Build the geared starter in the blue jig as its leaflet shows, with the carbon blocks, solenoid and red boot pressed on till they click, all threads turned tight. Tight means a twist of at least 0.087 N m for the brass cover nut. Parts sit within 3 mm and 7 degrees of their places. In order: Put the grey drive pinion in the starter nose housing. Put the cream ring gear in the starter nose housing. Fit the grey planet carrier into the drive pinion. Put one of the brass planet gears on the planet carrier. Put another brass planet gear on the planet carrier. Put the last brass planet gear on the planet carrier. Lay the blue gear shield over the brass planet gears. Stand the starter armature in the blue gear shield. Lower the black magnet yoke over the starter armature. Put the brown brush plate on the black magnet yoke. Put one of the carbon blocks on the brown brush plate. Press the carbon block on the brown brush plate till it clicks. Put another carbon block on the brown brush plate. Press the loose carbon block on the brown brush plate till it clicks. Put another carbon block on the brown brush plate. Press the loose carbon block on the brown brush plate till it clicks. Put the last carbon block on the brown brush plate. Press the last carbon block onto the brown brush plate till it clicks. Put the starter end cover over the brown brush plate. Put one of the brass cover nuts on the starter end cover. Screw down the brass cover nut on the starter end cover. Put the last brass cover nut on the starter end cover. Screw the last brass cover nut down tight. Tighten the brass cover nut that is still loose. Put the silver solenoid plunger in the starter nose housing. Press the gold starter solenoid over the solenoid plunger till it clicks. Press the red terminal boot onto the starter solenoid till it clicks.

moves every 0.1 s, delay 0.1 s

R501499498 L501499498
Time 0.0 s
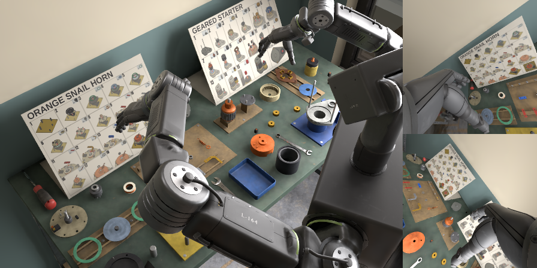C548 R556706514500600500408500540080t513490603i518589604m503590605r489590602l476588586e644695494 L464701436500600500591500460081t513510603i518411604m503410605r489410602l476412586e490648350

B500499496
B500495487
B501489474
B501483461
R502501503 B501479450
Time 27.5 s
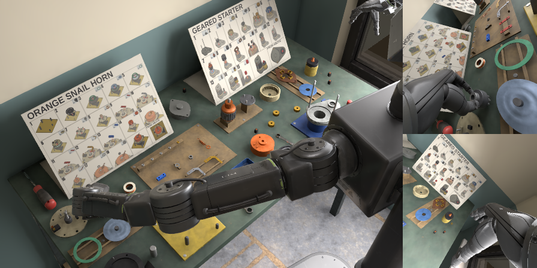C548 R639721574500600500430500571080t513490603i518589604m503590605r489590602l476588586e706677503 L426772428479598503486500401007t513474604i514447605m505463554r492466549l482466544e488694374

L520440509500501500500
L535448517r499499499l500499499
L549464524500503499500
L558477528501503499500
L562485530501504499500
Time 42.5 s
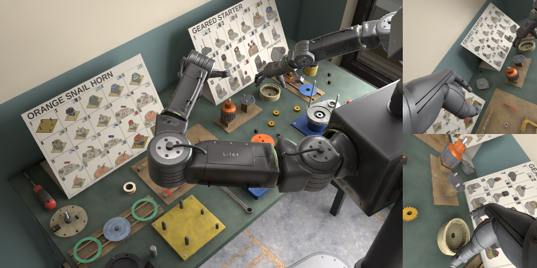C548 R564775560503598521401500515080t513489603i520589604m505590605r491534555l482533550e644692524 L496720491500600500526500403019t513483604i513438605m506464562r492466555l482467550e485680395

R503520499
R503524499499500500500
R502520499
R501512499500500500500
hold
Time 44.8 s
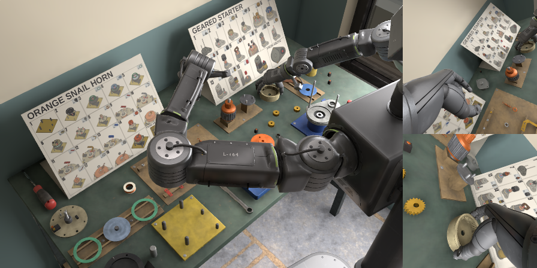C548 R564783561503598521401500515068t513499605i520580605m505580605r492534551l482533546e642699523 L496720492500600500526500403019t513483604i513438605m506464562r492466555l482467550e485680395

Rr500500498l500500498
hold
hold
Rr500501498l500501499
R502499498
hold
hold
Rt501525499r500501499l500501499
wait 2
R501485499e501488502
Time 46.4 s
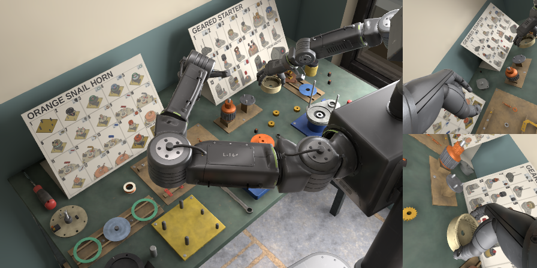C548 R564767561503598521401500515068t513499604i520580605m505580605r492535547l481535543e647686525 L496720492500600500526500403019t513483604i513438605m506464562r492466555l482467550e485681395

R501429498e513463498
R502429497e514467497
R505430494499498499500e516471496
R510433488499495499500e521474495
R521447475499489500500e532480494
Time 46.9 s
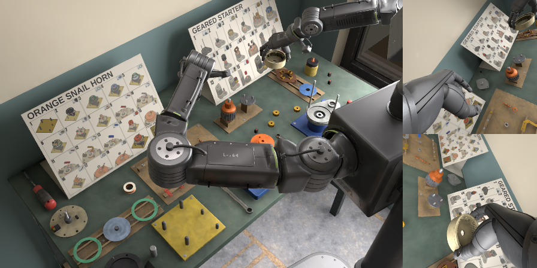C548 R565740560503598521401500515068t513499604i520580605m505580605r492535547l481535543e653673524 L496720492500600500526500403019t513483604i513438605m506464562r492466555l482467550e485681395

R532463463500483500500e543489493
R542480454500478500500e552498491
R545491450499476500500e554506489
R547497448499475500500e552511487
R546499447499475500500e550514485
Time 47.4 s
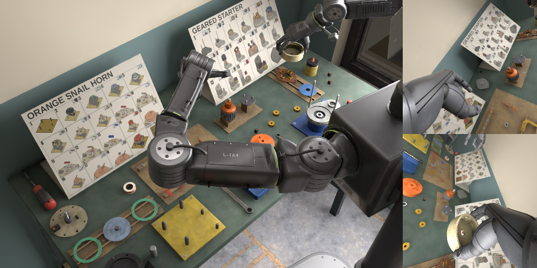C548 R579725544497598521401500488068t513499604i520580605m505580605r492535547l481535543e676669519 L496720491500600500526500403019t513483604i513438605m506464562r492466555l482467550e485681395

R546500447499475500500e546515483
R545504448498476499500e542516482
R541518453498478499500e536519483
R535534460499481499500e528520486
R523551474499487500500
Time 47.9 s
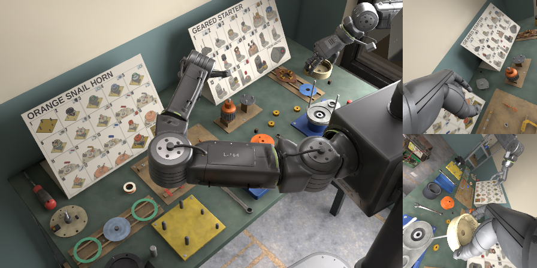C548 R598728523490598519411500455068t513499604i520580605m505580605r492535547l481535543e695676512 L496720491500600500526500403019t513483604i513438605m506464562r492466555l482467550e485681395

R512561486
R504566494
R501566497
R501556498e487516510
R502544498
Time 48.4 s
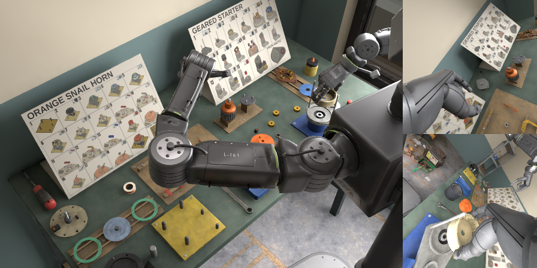C548 R602752518489598517415500448068t513499604i520580605m505580605r492535547l481535543e694684513 L496720492500600500526500403019t513483604i513438605m506464562r492466555l482467550e485681395

R501525498
R501512498
hold
hold
hold
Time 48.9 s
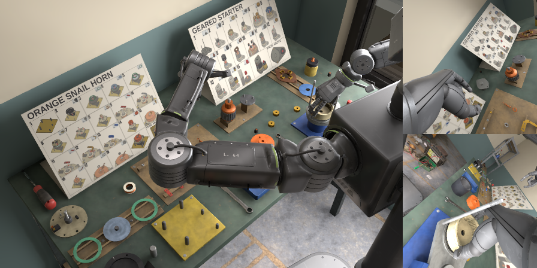C548 R602764518489598517415500448068t513499604i520580605m505580605r492535547l481535543e691687515 L496720492500600500526500403019t513483604i513438605m506464562r492466555l482467550e485681395

hold
hold
R500499500
Rt501524500i498486501r500501500
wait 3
R500501499499500499500
R499503499
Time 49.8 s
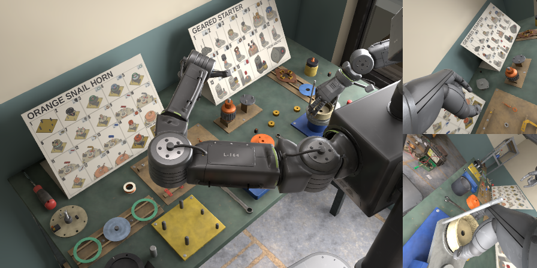C548 R602764518489598517415500448068t513498604i520579606m505579605r492536547l481535543e691687515 L496720492500600500526500403019t513483604i513438605m506464562r492466555l482467550e485681395

R499505499
R500505500
R500505500
R501505499
hold
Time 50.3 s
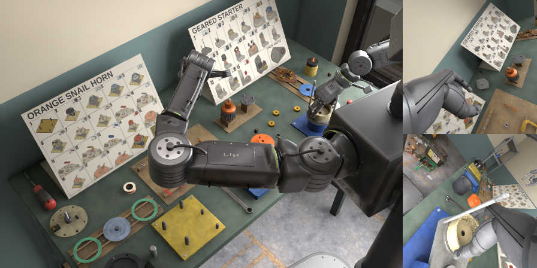C548 R602766518490598516415500448068t513499604i520579606m505579605r492536547l481535543e690688516 L496720492500600500526500403019t513483604i513438605m506464562r492466555l482467550e485681395

hold
R500500499
hold
hold
Rt500513501i499493501m501494500
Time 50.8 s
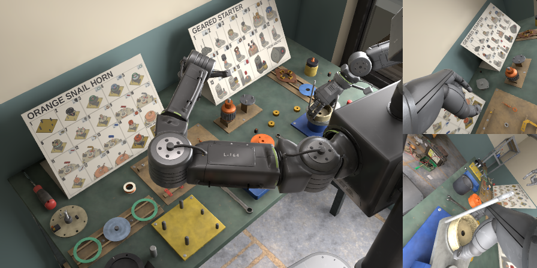C548 R602767518490598516415500448068t513498604i520579606m505579605r492536547l481535543e689688516 L496720492500600500526500403019t513483604i513438605m506464562r492466555l482467550e485681395

Rt500501500i500500501m500499500
Rt500499500i500501500m500501500
Rt500499500i500501500m500502500
Rt500498500i500502500m500502500
Rt500498500i500503500m500503500
Rt500493499i500507499m500508500r500499503l501498502
Rt500494499l500499502
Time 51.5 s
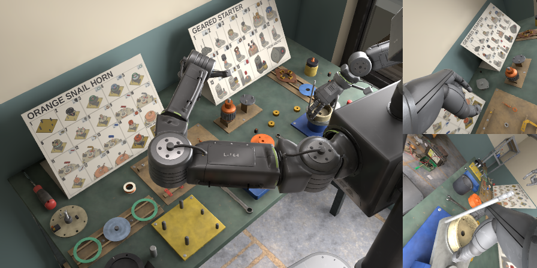C548 R602767518490598516415500448076t513494604i520584606m505583605r492536547l481535543e689688516 L496720492500600500526500403019t513483604i513438605m506464562r492466555l482467550e485681395

Rt500496499r500498506l501498505
Rl500500503
Rr500500503
Rr500500502l500500501
Rr500500502l500500501
Rl501499503
Rl500500501
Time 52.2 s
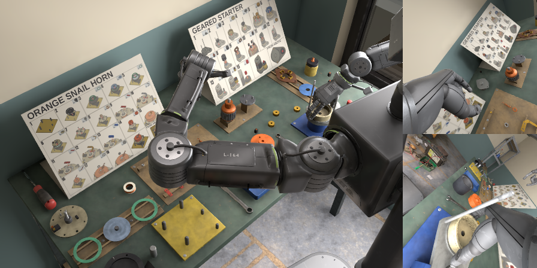C548 R602767518490598516415500448080t513489603i520589604m505589605r492534555l482533549e689688516 L496720492500600500526500403019t513483604i513438605m506464562r492466555l482467550e485681395

Rr500500501l500500501
Rl500500501
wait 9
R501494499
R501489499
R501486499
R501487499
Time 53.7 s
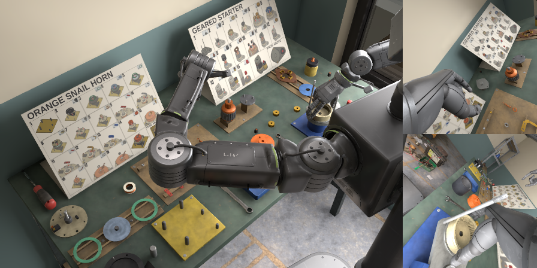C548 R602764518490598516415500448080t513489603i520589604m505589605r492534555l482533550e690688515 L496720492500600500526500403019t513483604i513438605m506464562r492466555l482467550e485681395

R500491499
R500495499
hold
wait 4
Ri498501500m499490501
Ri496501499m499463489
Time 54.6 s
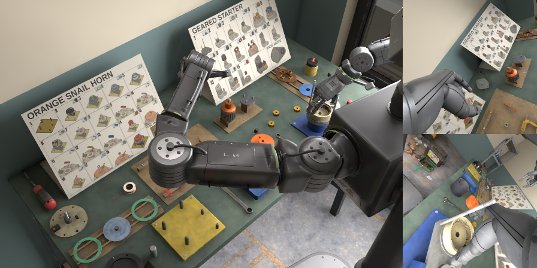C548 R602762518490598516415500448080t513489603i520589604m505589605r492534555l482533550e691687515 L496720492500600500526500403019t513483604i513438605m506464562r492466555l482467550e485681395

Ri494500499m500450469
Ri495500499m501460462
Rm501482470
hold
Rm500498494
